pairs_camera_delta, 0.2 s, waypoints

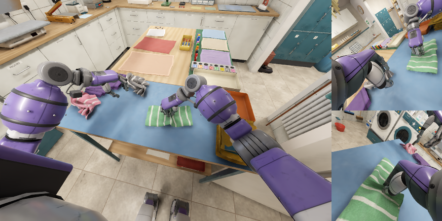R 17 25 586, 0 60 80, -100 4 -3, 3, tips 13 33 125, 17 49 125, 3 53 126, -13 47 122. L -205 -86 511, 19 44 88, -71 68 -19, 34, tips 15 -22 125, 21 -71 125, 4 -71 125, -13 -72 122. Base. Camera 501, 0 -60 -80

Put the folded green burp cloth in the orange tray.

R: position x=+1 y=-1 z=-2 rotation rx=-0.1 ry=+0.2 rz=+0.0 grip=-3 thumb thumb_x=+4 thumb_y=+25 thumb_z=-9 index index_x=+2 index_y=-13 index_z=-5 middle middle_x=+1 middle_y=-8 middle_z=-3 ring ring_x=+0 ring_y=+0 ring_z=-1 | L: position x=+0 y=+0 z=+0 grip=-1 thumb thumb_x=+0 thumb_y=+0 thumb_z=-1 index index_x=+0 index_y=+1 index_z=+0 middle middle_x=+0 middle_y=+0 middle_z=+0 ring ring_x=+0 ring_y=+0 ring_z=+0 | base forward=+0 left=+0 turn_left=+0.0
